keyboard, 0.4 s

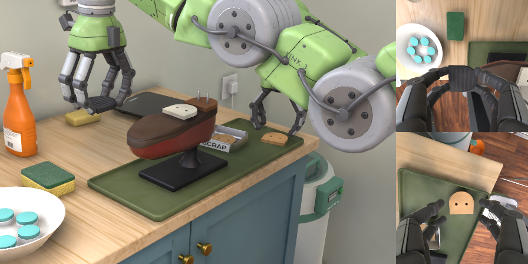R 211 485 1238, 0 100 0, 92 0 -39, 64, tips 19 -40 146, 18 40 146, -18 41 146, -18 -40 146. L -156 324 908, 0 100 0, 66 0 75, 43, tips 19 29 146, 18 -30 146, -18 -30 146, -18 29 146. Base. Camera 530, 2 38 92, 100 -5 0

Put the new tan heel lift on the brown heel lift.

R> f23 L> x15 middle 0 0 -1
